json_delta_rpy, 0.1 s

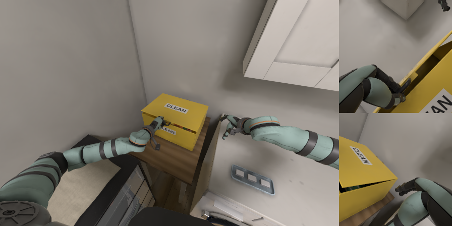R 518 -151 250, 14 27 -95, 98 10 17, 81, tips 12 -11 103, 18 88 104, 3 90 105. L 534 149 201, 65 -18 -74, -71 20 -67, 0, tips 14 -33 104, 18 -43 106, 3 -43 104. Base. Head 12 38. Camera 116 18 676, 72 16 -67, 21 -98 -2

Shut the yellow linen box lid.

{"right": {"grip": 0.99}, "left": {"position": {"x": 0.3, "y": -0.9, "z": -2.0}}}
